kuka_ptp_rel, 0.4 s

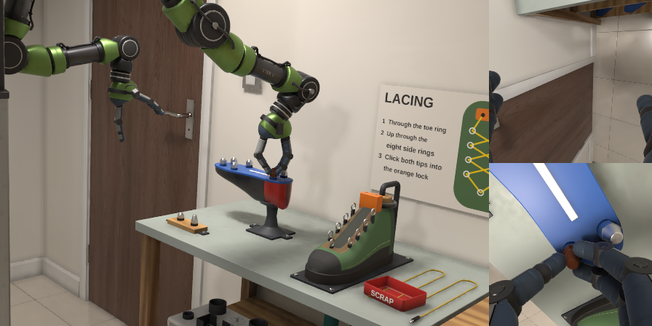R joints -7 41 32 12 -109 18, 609 -136 968, 3 0 -100, 98 -19 3, 5, tips 0 -12 145, 12 11 146, -12 9 146. L joints 9 -24 126 0 -110 0, 362 264 1036, 53 8 -85, -84 -13 -53, 126, tips 0 75 145, 12 -74 147, -12 -74 147. Torso joints 845. Base. Camera -213 -1488 1287, 47 86 -19, 88 -46 6

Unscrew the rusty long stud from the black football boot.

R: PTP_REL {A1 -5.00, A2 -3.68, A3 6.67, A4 -27.54, A5 2.45, A6 -43.24}
R: GRIP(0.0)
R: SET_thumb({thumb_x 0.0, thumb_y 3.3, thumb_z -1.5})
R: SET_index({index_x 0.0, index_y -2.2, index_z -1.7})
R: SET_middle({middle_x 0.0, middle_y -2.3, middle_z -1.8})
L: PTP_REL {A1 0.06, A2 -0.07, A3 0.06, A4 0.00, A5 0.03, A6 -0.06}
